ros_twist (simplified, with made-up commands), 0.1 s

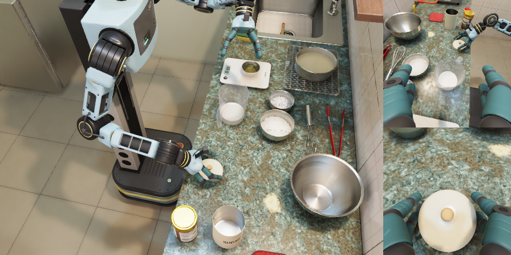R 427 -337 28, 65 28 -71, 40 -92 0, 81, tips 19 -50 131, 19 48 132, -19 57 129, -19 -57 129. L 464 22 279, 9 -77 -63, -98 -17 6, 112, tips 19 66 131, 19 -66 131, -19 -66 131, -19 66 131. Camera 535 -928 1093, -17 57 -80, 97 23 -4

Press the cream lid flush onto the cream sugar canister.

right_twist: {linear: {x: 0.000, y: 0.000, z: 0.000}, angular: {x: 0.00, y: 0.00, z: 0.00}}
right_gripper: {position: 0.085}
right_thumb: {thumb_x: 0.000, thumb_y: 0.000, thumb_z: 0.000}
right_index: {index_x: 0.000, index_y: 0.000, index_z: 0.000}
right_middle: {middle_x: 0.000, middle_y: -0.011, middle_z: 0.004}
right_ring: {ring_x: 0.000, ring_y: 0.019, ring_z: 0.004}
left_twist: {linear: {x: 0.000, y: 0.000, z: 0.000}, angular: {x: 0.00, y: 0.00, z: 0.00}}
left_gripper: {position: 0.112}
left_thumb: {thumb_x: 0.000, thumb_y: 0.000, thumb_z: 0.000}
left_index: {index_x: 0.000, index_y: 0.000, index_z: 0.000}
left_middle: {middle_x: 0.000, middle_y: 0.000, middle_z: 0.000}
left_ring: {ring_x: 0.000, ring_y: 0.000, ring_z: 0.000}
